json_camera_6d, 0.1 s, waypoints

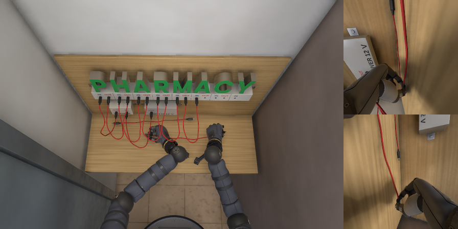R 236 91 1316, 62 2 79, -42 -84 35, 1, tips 14 36 124, 16 58 126, 7 45 63, -10 43 56, -22 42 51. L -108 100 1339, -81 11 57, -11 94 -33, 0, tips 14 -35 124, 17 -57 126, 7 -43 70, -10 -41 62, -21 -39 56. Base. Camera 1287, 0 -39 -92
{"right": {"position": [0.236, 0.091, 1.316], "rotation": [-0.665, 0.546, 0.510, -0.420, -0.837, 0.350], "gripper": 0.001, "thumb": [0.014, 0.036, 0.124], "index": [0.016, 0.058, 0.126], "middle": [0.007, 0.045, 0.063], "ring": [-0.010, 0.043, 0.056], "little": [-0.022, 0.042, 0.051]}, "left": {"position": [-0.108, 0.100, 1.339], "rotation": [0.570, 0.333, 0.751, -0.111, 0.937, -0.332], "gripper": 0.000, "thumb": [0.014, -0.035, 0.124], "index": [0.017, -0.057, 0.126], "middle": [0.007, -0.043, 0.070], "ring": [-0.010, -0.041, 0.062], "little": [-0.021, -0.039, 0.056]}, "base": [0.000, 0.000, 0.000]}

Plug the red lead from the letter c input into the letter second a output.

{"right": {"position": [0.239, 0.090, 1.312], "rotation": [-0.665, 0.547, 0.509, -0.420, -0.837, 0.351], "gripper": 0.000, "thumb": [0.016, 0.046, 0.121], "index": [0.017, 0.049, 0.123], "middle": [0.007, 0.045, 0.063], "ring": [-0.010, 0.041, 0.057], "little": [-0.022, 0.042, 0.051]}, "left": {"position": [-0.100, 0.099, 1.325], "rotation": [0.571, 0.335, 0.749, -0.112, 0.936, -0.333], "gripper": 0.000, "thumb": [0.017, -0.053, 0.118], "index": [0.020, -0.038, 0.118], "middle": [0.007, -0.043, 0.067], "ring": [-0.010, -0.041, 0.059], "little": [-0.020, -0.040, 0.054]}, "base": [0.000, 0.000, -0.001]}
